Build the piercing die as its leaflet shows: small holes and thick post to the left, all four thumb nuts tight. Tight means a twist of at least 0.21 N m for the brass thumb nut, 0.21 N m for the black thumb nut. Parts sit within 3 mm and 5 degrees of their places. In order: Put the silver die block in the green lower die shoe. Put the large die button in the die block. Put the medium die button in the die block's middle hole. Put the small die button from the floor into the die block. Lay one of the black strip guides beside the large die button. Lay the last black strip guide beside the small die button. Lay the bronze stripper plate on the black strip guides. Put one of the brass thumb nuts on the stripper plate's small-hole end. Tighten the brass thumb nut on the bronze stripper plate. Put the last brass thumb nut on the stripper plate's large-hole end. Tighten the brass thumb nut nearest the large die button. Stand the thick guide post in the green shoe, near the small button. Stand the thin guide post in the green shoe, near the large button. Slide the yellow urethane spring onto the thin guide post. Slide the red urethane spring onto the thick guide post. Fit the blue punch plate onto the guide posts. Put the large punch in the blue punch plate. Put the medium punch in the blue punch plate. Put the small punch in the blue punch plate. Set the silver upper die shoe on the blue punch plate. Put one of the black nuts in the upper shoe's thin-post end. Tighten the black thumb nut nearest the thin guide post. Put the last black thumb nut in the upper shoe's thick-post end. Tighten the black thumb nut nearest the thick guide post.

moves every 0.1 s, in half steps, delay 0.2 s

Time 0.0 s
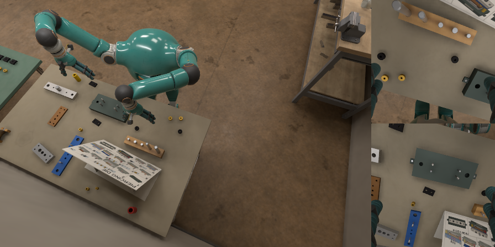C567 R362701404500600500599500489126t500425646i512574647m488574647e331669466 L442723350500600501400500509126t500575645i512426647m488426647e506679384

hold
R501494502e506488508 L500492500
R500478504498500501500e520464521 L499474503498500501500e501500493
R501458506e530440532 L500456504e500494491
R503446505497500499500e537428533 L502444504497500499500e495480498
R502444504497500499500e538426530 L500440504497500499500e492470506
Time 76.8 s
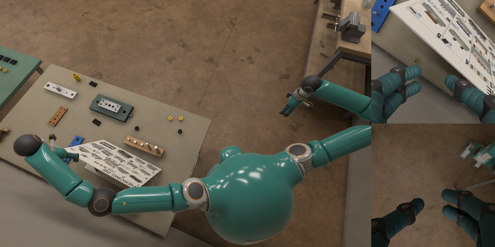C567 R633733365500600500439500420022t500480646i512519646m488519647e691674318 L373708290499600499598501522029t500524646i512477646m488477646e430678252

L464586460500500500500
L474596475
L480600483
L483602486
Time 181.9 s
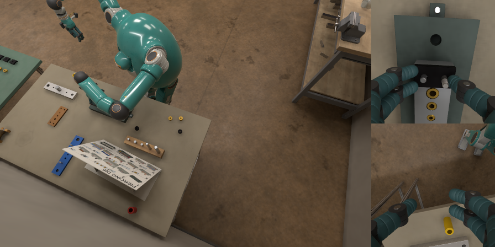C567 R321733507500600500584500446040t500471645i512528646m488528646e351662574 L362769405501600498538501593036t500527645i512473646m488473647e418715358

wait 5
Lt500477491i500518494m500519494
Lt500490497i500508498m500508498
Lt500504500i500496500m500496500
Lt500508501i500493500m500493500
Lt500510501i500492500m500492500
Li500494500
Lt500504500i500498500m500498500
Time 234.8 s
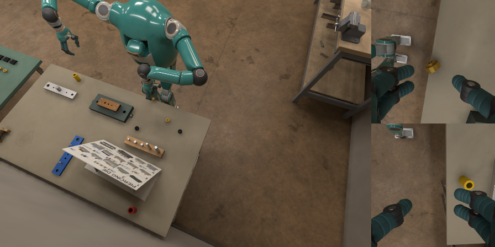C567 R322733481500600499462499408053t500464645i512534646m488534646e308675555 L446769416501600500468500405047t500533646i512468646m488468647e519716408

L498502501501596502500t500493498i500505499m500505499
L498502501501600502500t500502501i500500501m500500501
L496502500503600501500
L497502499502600499500
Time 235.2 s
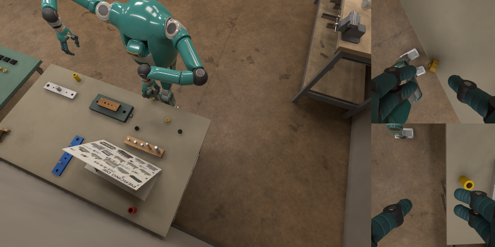C567 R322733481500600499462499408053t500464645i512534646m488534646e308675555 L446769416500600500417500444037t500527645i512472646m488472646e519716408

L498504501502602499500m500499500
L498504501502602499500
L497506499502600499500e494494496
L497506499502600499500
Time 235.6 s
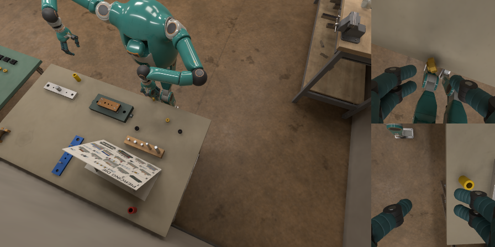C567 R322733481500600499462499408053t500464645i512534646m488534646e308675555 L445769416501600502400501507042t500530646i512471647m488471647e518716408

L497506499502600499500
L496506502501602497500
L496508502499596498500
L498510501499586498500
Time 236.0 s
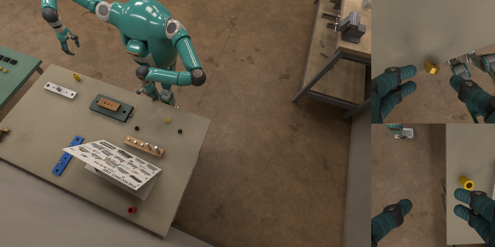C567 R322733481500600499462499408053t500464645i512534646m488534646e308675555 L445771416503600502433501574042t500530646i512471647m488471647e517715407

L498510501501568497500
L498512501499552498500
L500520500500528500500
L500528500500508500500
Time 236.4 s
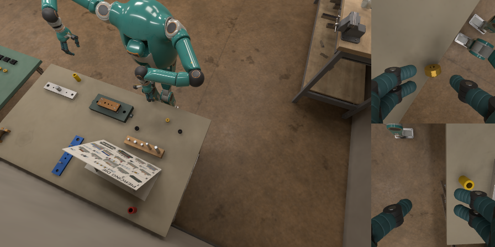C567 R322733481500600499462499408053t500464645i512534646m488534646e308675555 L444773416506600499495501600042t500530646i512471647m488471647e514715406

L500532500
L500530500500500500500
L500526500
L500520500
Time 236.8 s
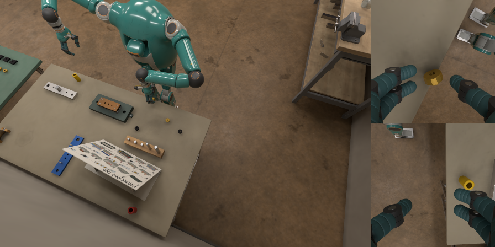C567 R322733481500600499462499408053t500464645i512534646m488534646e308675555 L444779416506600499504501600042t500530646i512471647m488471647e514718407

L500510500
hold
hold
L500500500501500497500t500495500i500505500m500505500
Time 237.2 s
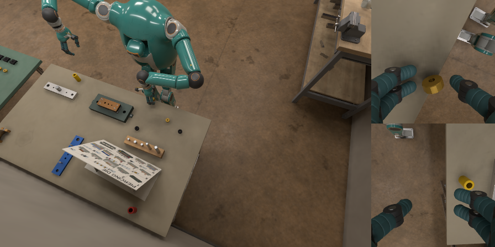C567 R322733481500600499462499408053t500464645i512534646m488534646e308675555 L444783416506600499504501600042t500530646i512471647m488471647e514721407

L497500499502500495500i500506500
L497500499500500496500t500494500m500505500
Lt500494500i500506500m500506500
Lt500494500i500506500m500505500
Lt500494500i500506500m500506500
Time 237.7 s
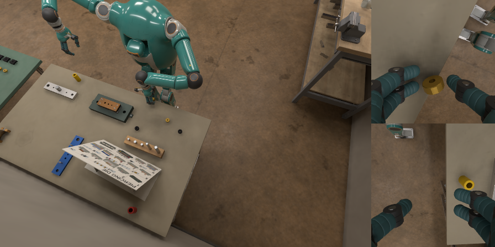C567 R322733481500600499462499408053t500464645i512534646m488534646e308675555 L444783416509600499504500600033t500525646i512476647m488475647e512721407

Lt500494500i500506500m500506500
Lt500494500i500506500m500506500
Lt500500499i500506500m500501500
Li500506499
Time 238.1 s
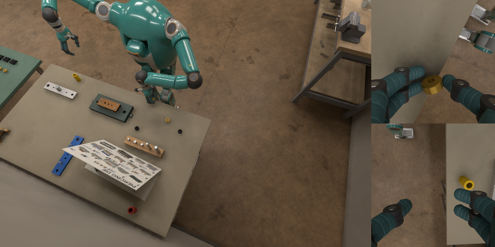C567 R322733481500600499462499408053t500464645i512534646m488534646e308675555 L444783416509600499504500600021t500519646i512482647m488480647e512721407

Li500506500
Li500506500m500501499
Li500505500
Lm500502499
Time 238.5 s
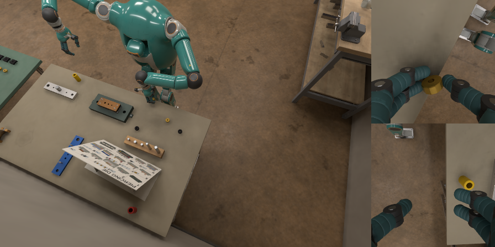C567 R322733481500600499462499408053t500464645i512534646m488534646e308675555 L444783416509600499504501600018t500520645i512489647m488480648e512721406

Lt500497499i500502499m500505499
Lt500494498i500502498m500506498
hold
hold
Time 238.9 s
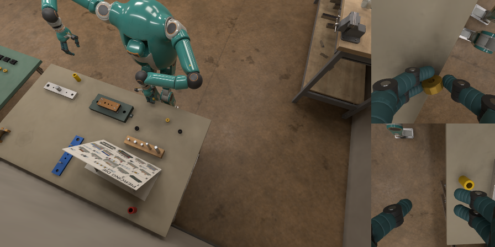C567 R322733481500600499462499408053t500464645i512534646m488534646e308675555 L444783416509600499504501600016t500520645i512494647m488481647e512721407

Lm500506499
Lt500496499
hold
Lm500507498
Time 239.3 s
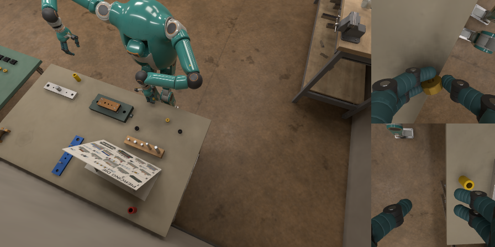C567 R322733481500600499462499408053t500464645i512534646m488534646e308675555 L444783416509600499504500600013t500518645i512495645m488481647e512721407

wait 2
L499498498
L500496494
L498494484
L496494476
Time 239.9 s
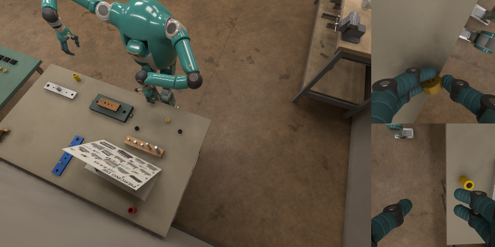C567 R322733481500600499462499408053t500464645i512534646m488534646e308675555 L444782416509600499504500600013t500518645i512495645m488481647e512721406

L495494467497500510500
L497496462494500522500
L500498463491500532500
L502498467491500536500
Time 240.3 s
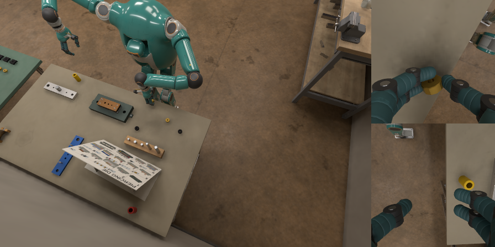C567 R322733481500600499462499408053t500464645i512534646m488534646e308675555 L443781412508600499504501600013t500518645i512495645m488481647e514720407

L501498471489500537500
L501500476489502537500
L503500481489502537500
L505500487490500539500e564486545
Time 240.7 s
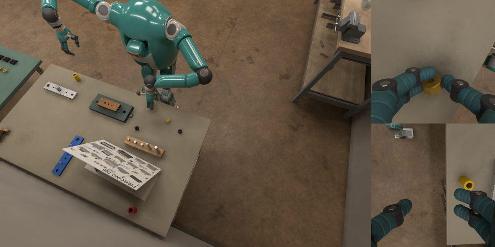C567 R322733481500600499462499408053t500464645i512534646m488534646e308675555 L442781403481598492502509600013t500518645i512495645m488481647e528718413

L505500491490498539500e558484545
L504500494489500537500
L505502496489500537500
L506504498490500539500
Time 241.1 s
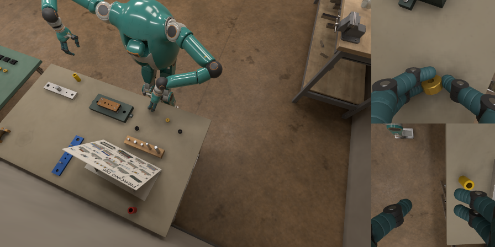C567 R322733481500600499462499408053t500464645i512534646m488534646e308675555 L442781400454588484499517599013t500518645i512495645m488481647e541716422

L504502500490500539500
L505502502489500537500
L504504500489500537500
L504506500492500538500
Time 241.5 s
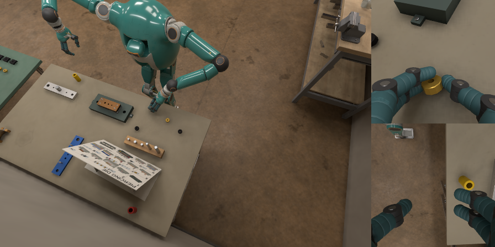C567 R322733481500600499462499408053t500464645i512534646m488534646e308675555 L443781399432570478493523597013t500518645i512495645m488481647e550715432

L503506501491500536500
L504506500491500532500
L503504501495500519500
hold
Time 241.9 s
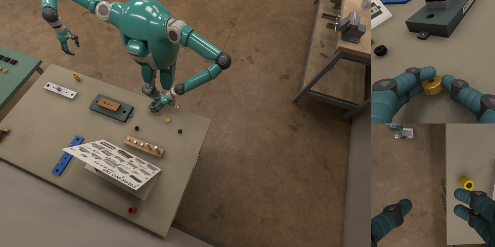C567 R322733481500600499462499408053t500464645i512534646m488534646e308675555 L443782399416547474486528595013t500518645i512495645m488481647e555721439

hold
hold
hold
L500502500
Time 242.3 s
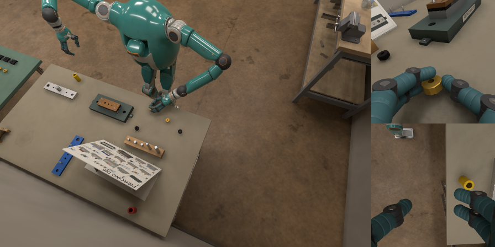C567 R322733481500600499462499408053t500464645i512534646m488534646e308675555 L444782399412539473484528595013t500518645i512495645m488481647e555724441

L500506500
L500506500
L501504502
L501504502
L500502500
